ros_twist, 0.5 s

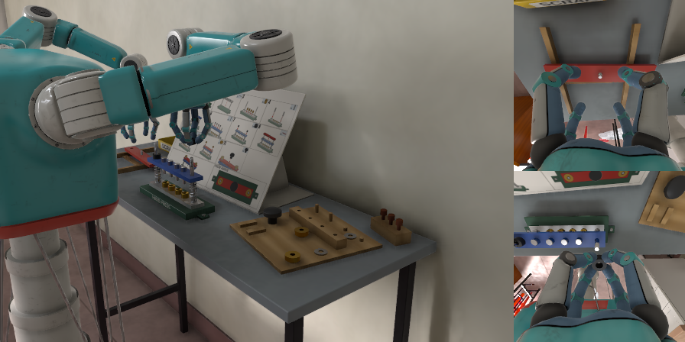R 350 -85 186, 0 0 -100, -72 -69 0, 15, tips 0 -14 122, 14 0 122, 0 14 123, -15 0 122. L 438 364 87, 0 0 -100, 63 -77 0, 70, tips 0 42 124, 42 0 123, 0 -42 123, -42 0 124. Base. Camera -266 -1102 506, 59 74 -32, 78 -62 -1

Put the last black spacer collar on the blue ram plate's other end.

right_twist: {linear: {x: 0.000, y: 0.009, z: -0.005}, angular: {x: 0.01, y: -0.01, z: 0.02}}
right_gripper: {position: 0.000}
right_thumb: {thumb_x: 0.000, thumb_y: 0.000, thumb_z: 0.000}
right_index: {index_x: 0.000, index_y: 0.000, index_z: 0.000}
right_middle: {middle_x: 0.000, middle_y: 0.000, middle_z: 0.000}
right_ring: {ring_x: 0.000, ring_y: 0.000, ring_z: 0.000}
left_twist: {linear: {x: 0.000, y: 0.000, z: 0.000}, angular: {x: 0.00, y: 0.00, z: 0.00}}
left_gripper: {position: 0.070}
left_thumb: {thumb_x: 0.000, thumb_y: 0.000, thumb_z: 0.000}
left_index: {index_x: 0.000, index_y: 0.000, index_z: 0.000}
left_middle: {middle_x: 0.000, middle_y: 0.000, middle_z: 0.000}
left_ring: {ring_x: 0.000, ring_y: 0.000, ring_z: 0.000}
cmd_vel: {linear: {x: 0.000, y: 0.000}, angular: {z: 0.000}}
